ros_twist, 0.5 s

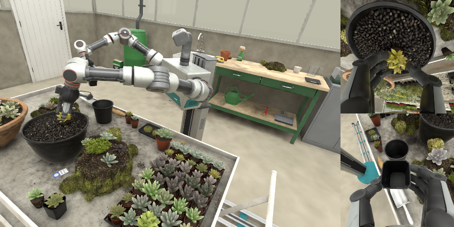R 612 -248 239, -12 71 -70, 99 17 0, 50, tips 0 -36 145, 23 34 147, 0 32 146, -23 29 145. L 792 193 231, 35 -9 -93, 11 99 -6, 41, tips 0 28 144, 23 -26 147, 0 -30 146, -23 -20 145. Base. Camera 744 1055 703, -45 -75 -49, -88 46 10

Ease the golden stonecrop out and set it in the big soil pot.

right_twist: {linear: {x: 0.000, y: 0.000, z: 0.000}, angular: {x: 0.00, y: 0.00, z: 0.00}}
right_gripper: {position: 0.035}
right_thumb: {thumb_x: 0.000, thumb_y: 0.000, thumb_z: 0.000}
right_index: {index_x: 0.000, index_y: 0.000, index_z: 0.000}
right_middle: {middle_x: 0.000, middle_y: 0.000, middle_z: 0.000}
right_ring: {ring_x: 0.000, ring_y: 0.000, ring_z: 0.000}
left_twist: {linear: {x: 0.009, y: -0.004, z: -0.001}, angular: {x: 0.00, y: 0.00, z: 0.00}}
left_gripper: {position: 0.026}
left_thumb: {thumb_x: 0.000, thumb_y: 0.000, thumb_z: 0.000}
left_index: {index_x: 0.000, index_y: 0.000, index_z: 0.000}
left_middle: {middle_x: 0.000, middle_y: 0.000, middle_z: 0.000}
left_ring: {ring_x: 0.000, ring_y: 0.000, ring_z: 0.000}
cmd_vel: {linear: {x: 0.000, y: 0.000}, angular: {z: 0.000}}
